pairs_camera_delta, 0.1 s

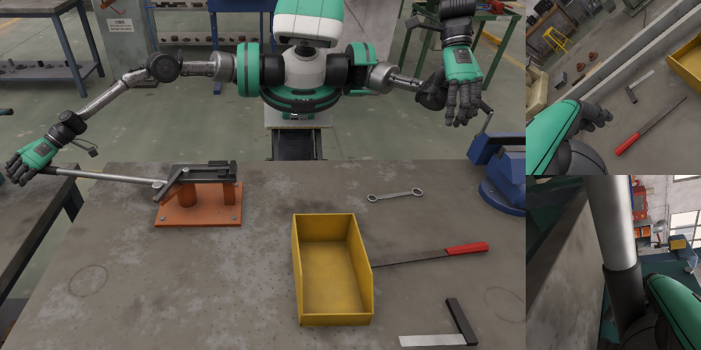R -721 14 1014, -70 62 35, -7 43 -90, 19, tips 15 30 124, 21 64 125, 4 65 125, -12 65 122, -27 67 109. L 421 -157 790, 0 78 63, -2 -63 78, 96, tips 15 12 123, 21 -106 124, 4 -106 125, -13 -107 122, -28 -104 102. Camera 707, 0 -77 -64

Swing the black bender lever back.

R: position x=+10 y=+8 z=-14 rotation rx=+4.1 ry=+0.5 rz=+1.4 grip=-15 thumb thumb_x=+0 thumb_y=+16 thumb_z=-2 index index_x=+0 index_y=+0 index_z=+0 middle middle_x=+0 middle_y=+0 middle_z=+0 ring ring_x=+0 ring_y=+0 ring_z=+0 little little_x=+0 little_y=+0 little_z=+0 | L: position x=+0 y=+7 z=-3 rotation rx=+0.3 ry=+0.0 rz=+0.0
